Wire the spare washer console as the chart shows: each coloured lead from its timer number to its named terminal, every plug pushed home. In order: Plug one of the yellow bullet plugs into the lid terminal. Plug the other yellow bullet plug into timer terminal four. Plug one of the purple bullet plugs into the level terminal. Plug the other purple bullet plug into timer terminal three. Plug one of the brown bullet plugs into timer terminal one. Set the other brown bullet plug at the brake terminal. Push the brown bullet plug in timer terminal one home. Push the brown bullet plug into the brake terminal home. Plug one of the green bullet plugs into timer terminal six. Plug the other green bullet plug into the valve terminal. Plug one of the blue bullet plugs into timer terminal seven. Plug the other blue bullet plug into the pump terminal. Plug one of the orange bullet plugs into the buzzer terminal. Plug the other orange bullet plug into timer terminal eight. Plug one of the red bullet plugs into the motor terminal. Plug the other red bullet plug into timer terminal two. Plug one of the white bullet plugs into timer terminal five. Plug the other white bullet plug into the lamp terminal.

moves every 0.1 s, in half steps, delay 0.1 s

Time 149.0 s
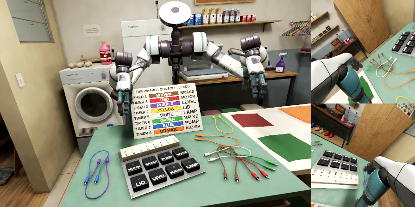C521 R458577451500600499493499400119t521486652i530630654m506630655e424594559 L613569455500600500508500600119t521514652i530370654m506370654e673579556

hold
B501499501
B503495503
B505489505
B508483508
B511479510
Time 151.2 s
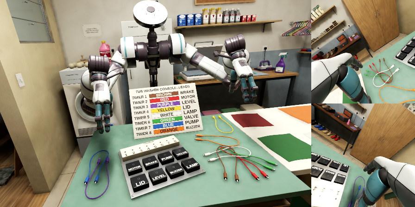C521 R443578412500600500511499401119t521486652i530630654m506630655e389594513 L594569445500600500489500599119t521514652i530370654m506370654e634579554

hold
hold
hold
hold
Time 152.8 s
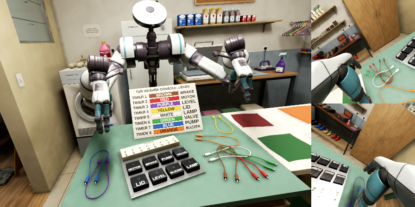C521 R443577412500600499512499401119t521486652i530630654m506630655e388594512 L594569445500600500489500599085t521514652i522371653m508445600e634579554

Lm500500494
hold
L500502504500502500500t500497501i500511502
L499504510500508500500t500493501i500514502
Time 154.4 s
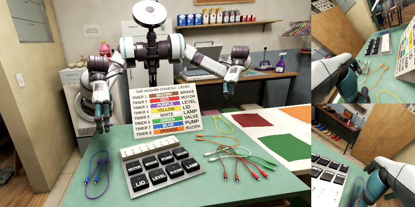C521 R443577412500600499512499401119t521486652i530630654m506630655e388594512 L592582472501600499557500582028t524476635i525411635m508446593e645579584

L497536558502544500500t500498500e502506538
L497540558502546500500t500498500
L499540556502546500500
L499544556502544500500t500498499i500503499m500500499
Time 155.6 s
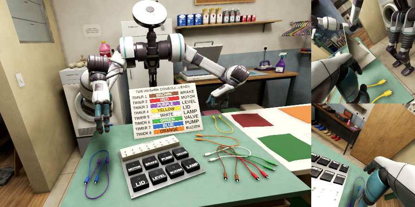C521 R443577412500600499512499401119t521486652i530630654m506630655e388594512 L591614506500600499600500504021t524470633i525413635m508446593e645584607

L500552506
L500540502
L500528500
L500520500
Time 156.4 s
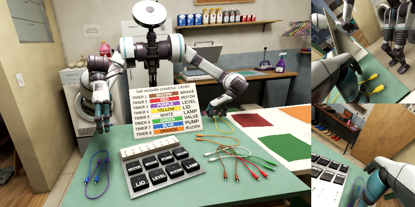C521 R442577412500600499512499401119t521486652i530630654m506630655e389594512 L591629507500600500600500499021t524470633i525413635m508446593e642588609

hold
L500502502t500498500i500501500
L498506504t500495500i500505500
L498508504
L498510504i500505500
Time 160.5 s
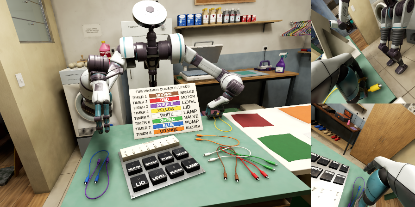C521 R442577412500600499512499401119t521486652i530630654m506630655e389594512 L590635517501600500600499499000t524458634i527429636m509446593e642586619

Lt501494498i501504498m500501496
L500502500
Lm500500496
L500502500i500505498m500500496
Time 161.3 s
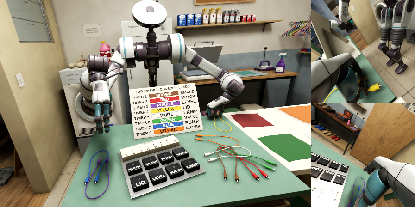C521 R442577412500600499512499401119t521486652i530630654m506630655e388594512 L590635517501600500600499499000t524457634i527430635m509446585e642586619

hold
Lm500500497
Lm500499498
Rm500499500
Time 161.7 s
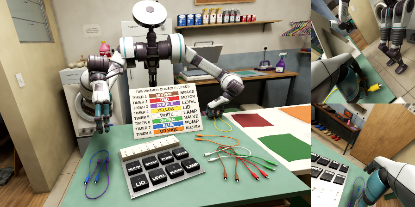C521 R442577412500600499512499401119t521486652i530630654m506630655e388594512 L590635517501600500600499499000t524457634i527430635m509446580e642586619

Ri497500500m500482500 Lm500498498
Ri494500500m500450485
Ri493500499m502434457
Ri495500499m503448443
Rm503476457
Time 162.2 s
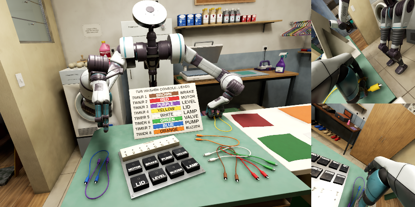C521 R442577412500600499512499401097t521486652i524629653m506578637e388594512 L590635517501600500600499499000t524457634i527430635m509444578e642586619

hold
Rm500499494
hold
Rm500500499
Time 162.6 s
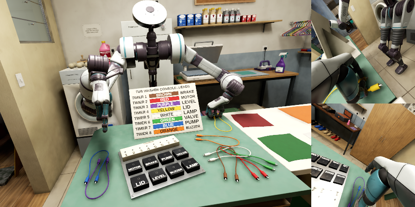C521 R442577412500600499512499401085t521486652i522629653m508555593e388594512 L590635517501600500600499499000t524457634i527430635m509444578e642586619

R502498500
R510496499498498500500
R524490495496496498500e500492492
R540484494496494498500e501484488 L500504500
R552478493494492496500e503480482
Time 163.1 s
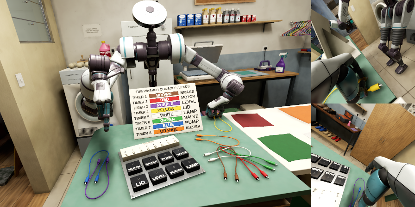C521 R445576411501600498513498401085t521486652i522629653m509555593e389593511 L590635517501600500600499499000t524457634i527430635m509444578e642586619

R567474492492490494500e503478480
R580470494490486493500e503474476
R594462497488484491500e505468472
R604462504489484489500e506464470
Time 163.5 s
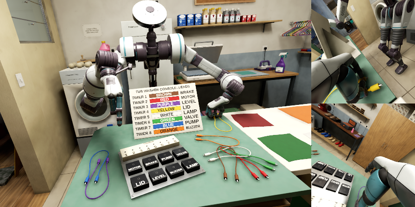C521 R459570409504600493521492402085t521486652i522629653m509555593e390588506 L590635517501600500600499499000t524457634i527431635m509444578e642586619

R612462510491482489500e506458468
R619464516491480487500e506452466
R625466523491478487500e506448466
R625470531493476486500e506444468
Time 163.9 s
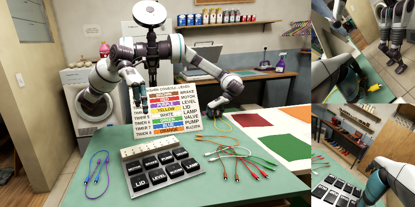C521 R487562412513598486534482408085t521486652i522629653m509555593e392575497 L590635517501600500600499499000t524457634i527431635m509444578e642587619

R624472541497476486500e504440468
R620482548499478486500e504436468
R613490554501478486500e502436472
R605496558505478486500e501432474
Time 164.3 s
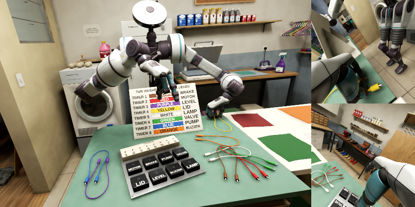C521 R510557419522597486546477414085t521486652i522629653m509555593e393565491 L590635517501600500600499499000t524457634i527431635m509444578e642586619

R595504559509480486500e501430476
R583512561511482489500e499430480
R569516560513484489500e497428482
R557522557515486491500e497428486
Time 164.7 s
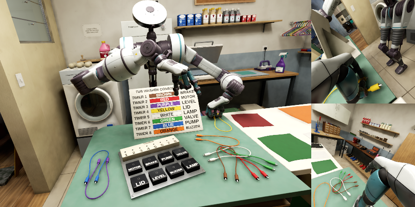C521 R532558432531595494556477420085t521486652i522629653m509555593e394549486 L590635517501600500600499499000t524457634i527430635m509444578e642586619

R545528555516490493500e497430488
R533526550516492493500e496430492
R524530543518494493500e494434496
R514528537518498495500e494436498
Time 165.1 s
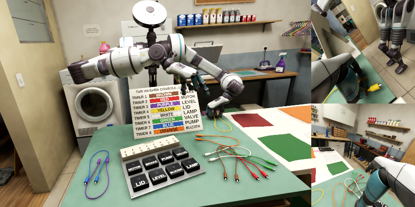C521 R542563445535593507561483423085t521486652i522629653m509555593e394534483 L590635517501600500600499499000t524457634i527430635m509444578e642587619

R506530530518500497500e496440498
R501528524516500497500e494444500
R497522518516502497500e494448502
R493520514514504497500e496452504
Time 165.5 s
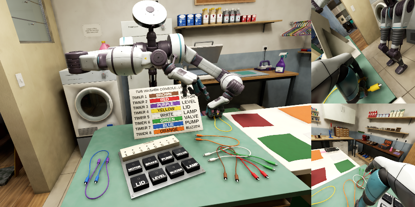C521 R544570452538591519561491422085t521486652i522629653m509555593e393521482 L590635517501600500600499499000t524457634i527430635m509444578e642587619

R491518512512504499500e496458504
R490516507510504499500e496466504
R490512505510504499500e496472504
R492508502508502500500e496478504
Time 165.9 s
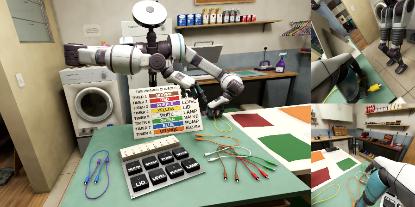C521 R543573455540588526559497419085t521486652i522629653m509555593e392512483 L590635517501600500600499499000t524457634i527430635m509444578e642587619

R496506502504502500500e500484502
R498504500502502500500e502490500
hold
R500500500
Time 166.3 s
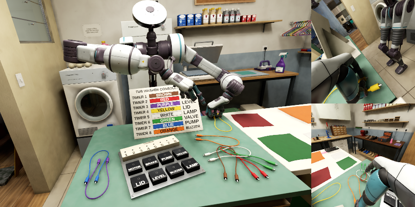C521 R541575455541587528557500418085t521486652i522629653m509555593e392509484 L590635517501600500600499499000t524457634i527430635m509444578e642587619

hold
hold
hold
Rt500502501i499490502 L500500500t501494498i501505498m500500501
Rt500505501i499487502 L500494498t500492497i501507497
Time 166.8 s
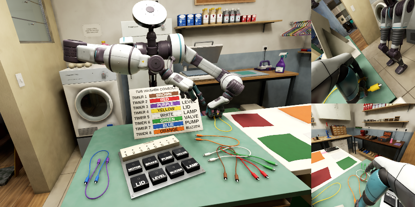C521 R541575456541587528557500418085t521486652i522629653m509555593e392508484 L590635517501600500600499499000t524457634i527430635m509444578e642587619

Rt500509501i500486501 L500486496500498500500
Rt500511501i500489500 L500476494502496500500t501492496
Rt500511501i500490500 L501460490504494500500
Rt500507499i500490500 L501442486504492500500
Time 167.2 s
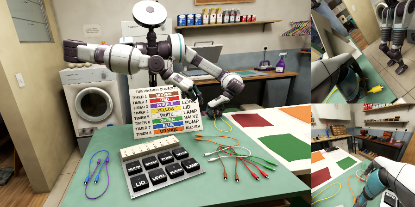C521 R541575455541587529557500418068t522495654i521613654m509555593e392508484 L590633516501600501600499501000t524457634i527430636m509444579e643586618

Rt500504498i500489500 L499418482506488502500m500500499
Rt500506499i500489500 L499398478508484502500
Rt499509500i500489500 L501388478510482503500
Rt500510500i501489500 L501384478510482503500
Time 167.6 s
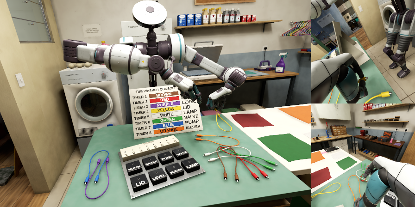C521 R541575455541587528557500418052t522504653i521599654m509555593e392508484 L590616513500600505600500509000t524457633i527430636m509444578e646581613

Rt500511500i501489500 L501382480510482503500
Rt500511500i500496500 L501382480510482503500
Rt500511500i500496500 L501382480510480505500
Rt500511500 L501382480510480505500e515462453
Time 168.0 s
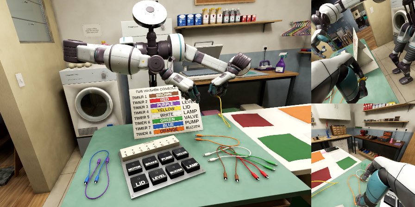C521 R541575455541587529557500418033t521517653i522587654m509554593e392508484 L590590509498599512597499523000t524457633i527430636m509444578e651571604

Rt500511500 L501382480510482505500
Rt500501500i500498500 L501382480510482505500
Rt501503499i501493499m500500497 L501380480510480505500
Rt500501500i500499500m499500500 L501382482510480507500
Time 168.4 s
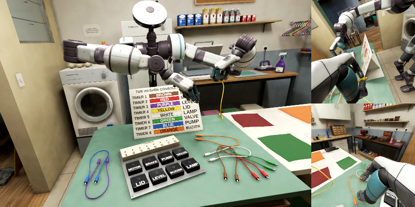C521 R541575455541587529557500418021t521528653i523585655m509554593e392509484 L591564505493598519593499536000t524457633i527430636m509444578e655562593

Rt500501500m500500501 L501384482510480507500
R502502500t500504500i500498500m500499500 L499384478510478507500
R508510500t500501500i500502500m500500501 L499384476510476507500
R516522501i500501500 L498384472510474509500
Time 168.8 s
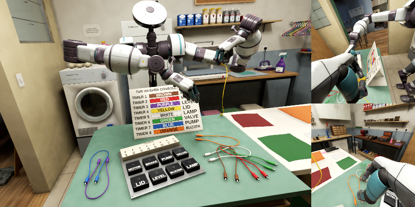C521 R542575456541587528557500418017t522530653i523582654m509554592e392509483 L590535500485596525585500553000t524457633i527430636m509444578e655551578

R532544504t500501500i500503500 L496388466513468511500
R548562505e547536481 L494398460515462515500
R556576505e557546479 L489436447515452519500
R560580507e559556481 L483482441515446523500
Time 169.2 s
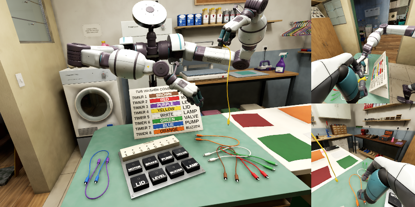C521 R548584456541587529557500418018t522531653i523584654m508554593e399514481 L589514494473592529572499570000t524457633i527430636m509444578e653545567

R560586509500500500500m500500499e561566483 L483536447513452523500
R560584509e559568487 L486570459509462519500
R552582507e552566493 L491576477503476510500
R540576504e540562496 L498560492
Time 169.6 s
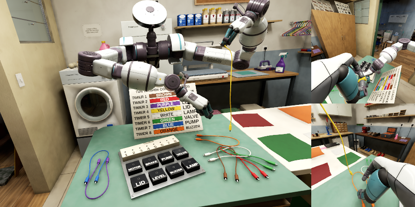C521 R562604458540587530558501419017t522532653i523585654m508555593e415530477 L584520482449583525542499591000t524457633i527430636m509444578e655548575

R520556503e524546501 L498538500
R506540502e508532502 L498524500
R500512498
hold
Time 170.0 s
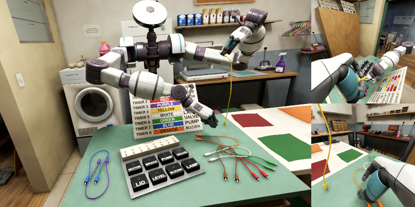C521 R566614458541587529558500418017t522532653i523585654m508555593e418536477 L584527481448583523541500591000t524457633i527430636m509444578e656549578

R500500500 L500502500
hold
hold
hold
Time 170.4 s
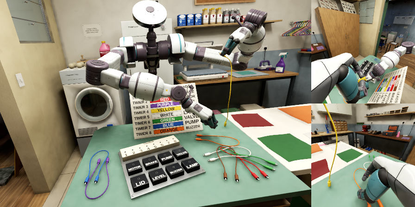C521 R566615458541587529558500418017t522532653i523585654m508555593e418537477 L584527481448583523541500591000t524457633i527430636m509444578e656550578

hold
hold
hold
hold
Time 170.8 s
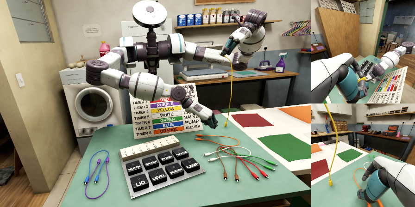C521 R566615458541587529558500418017t522532653i523585654m508555593e418537477 L584527481448583523541500591000t524457633i527430636m509444578e656550578

hold
hold
hold
hold
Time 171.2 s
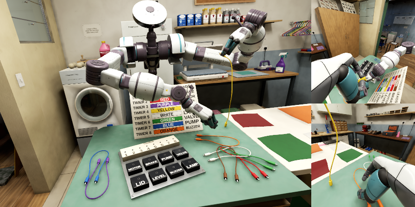C521 R566615458541587529558500418017t522532653i523585654m508555593e418537477 L584527481448583523541500591000t524457633i527430636m509444578e656550578

hold
R502500500
R512504507502496500500
R527508515506492500500
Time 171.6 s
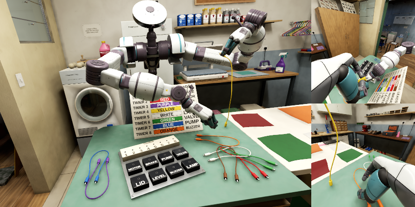C521 R566615458541587529558500418017t522532653i523585654m508555593e418537477 L584527481448583523541500591000t524457633i527430636m509444578e656550578

R553514529512484499500
R574520540516476499500e587476489
R587526551516474501500
R589528553514476503500
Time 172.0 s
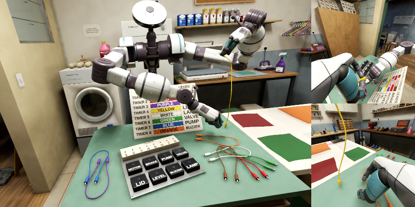C521 R576618465537584541567506426017t522532653i523585654m508554593e430534475 L583527481449583523541500591000t524457633i527430636m509444578e656550578

R573530552512482501500e576542508
R554524541506490500500
R532518530502496500500
R521516523
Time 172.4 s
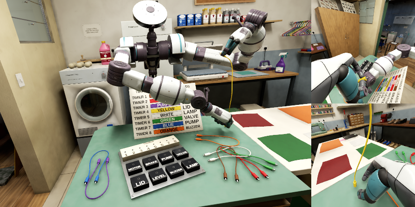C521 R592624476529580552576513437017t522532653i523585654m508555593e448540476 L584527481449583523541500591000t524457633i527430636m509444578e656550578

R511512513
R508506506
hold
hold
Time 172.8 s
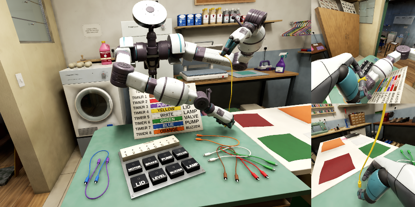C521 R596626479529580552577513437017t522532653i523585654m508554593e451542477 L584527481449583523541500591000t524457633i527430636m509444578e656550578

hold
R508498504
R518500509500500498500t500504500i500497500
hold
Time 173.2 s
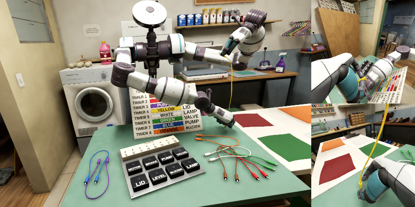C521 R597626480529580552577513437017t522532653i523584654m508554593e452542477 L583527481449583523541500591000t524457633i527430636m509444578e656550578

R506500504
R500498500t499503500i500497500
Rt499503500
Ri500497500
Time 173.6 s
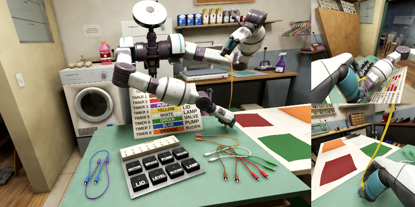C521 R598626481530580552577513437011t522536653i523581654m508554593e453543477 L584527481448583523541500591000t524457633i527430636m509444578e656550578

Rt500503500i500497500
Rt500503500i500497500
Rt500503500i500497500
Rt500503500i500497500
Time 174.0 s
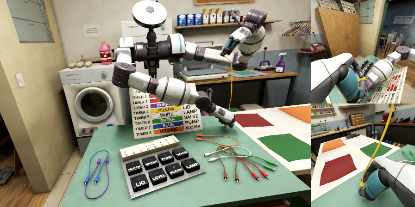C521 R598626481530580552577513437005t521540653i523577654m508554593e453543477 L584527481448583523541500591000t524457633i527430636m509444578e656550578

Rt500503500i500497500
Rt500503500i500496500
Rt500503500
Rt500499500i500501500
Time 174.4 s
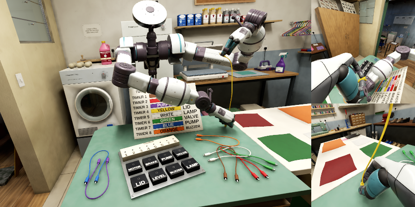C521 R598626481530580552577513437001t522543653i524574655m508554593e453543477 L584527481448583523541500591000t524457633i527430636m509444578e656550578

Rt500506498i501494498m500500499
Rt501514495i502486495m500499496
Rt502519493i503481493
Rt502514496i502487496m500500498
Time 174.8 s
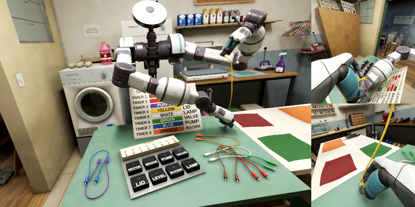C521 R598626481530580552577513437000t521545652i524572654m508554590e453543477 L584527481448583523541500591000t524457633i527430636m509444578e656550578

Rt501504499i501496499m500501501
Rt500499500i500501500m500501503
Rt500498500i500501500
Rt500498500i499501500
hold
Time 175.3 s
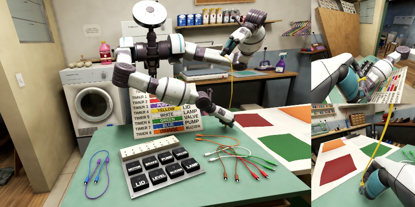C521 R598626481530580552577513437001t521543653i524574654m508555592e453543477 L584527481448583523541500591000t524457633i527430636m509444578e656550578

Ri500501500
hold
hold
Rt500499500
